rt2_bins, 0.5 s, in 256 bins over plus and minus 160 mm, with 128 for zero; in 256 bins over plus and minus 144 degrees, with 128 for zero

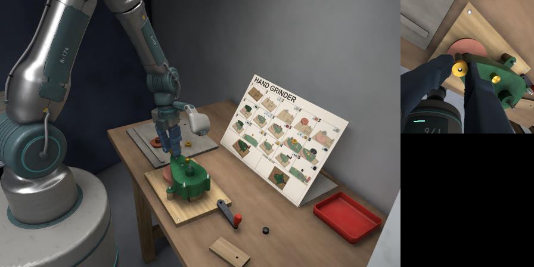R 450 -49 112, 1 -15 -99, 0 -99 15, 23. Base. Camera -213 -674 759, 66 52 -54, 62 -78 1

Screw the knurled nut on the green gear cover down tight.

0 120 134 128 129 128 73 226 128 128 128
